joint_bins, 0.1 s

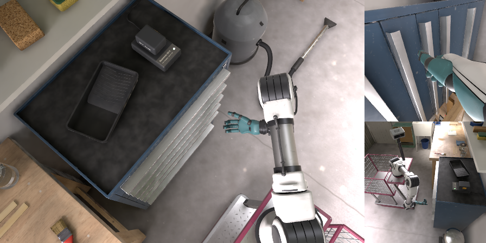R joints 44 77 -22 111 94 96 -30, 646 -352 445, 59 75 31, 51 -5 -86, 0, tips 64 95 79, 23 80 105, 4 84 112, -14 78 106. Camera 543 66 1673, 21 -24 -95, -78 -63 -1

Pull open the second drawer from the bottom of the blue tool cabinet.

132 139 136 123 144 124 135 0 128 128 128 128 128 128 128 128 128 128 128 128
